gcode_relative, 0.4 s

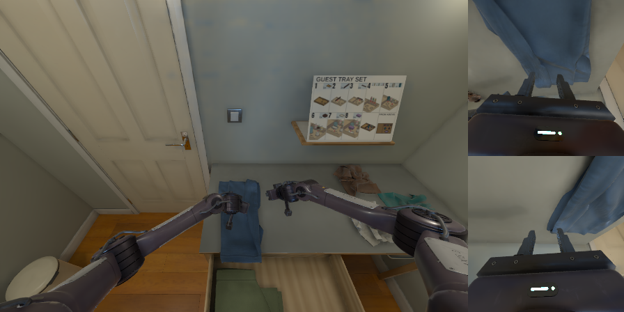R 614 -205 921, 52 15 -84, -26 96 1, 44. L 545 -28 920, 45 -19 -87, 37 93 0, 44. Base. Head 0 43. Camera 140 -1 1644, 73 0 -68, 0 -100 0

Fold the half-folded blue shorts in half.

T1 G91 G1 X63.9 Y0.6 Z-10.2 A-0.4 B0.7 C-12.3 S43.9
T2 G91 G1 X47.1 Y-20.5 Z-8.2 A0.6 B1.2 C8.1 S44.2
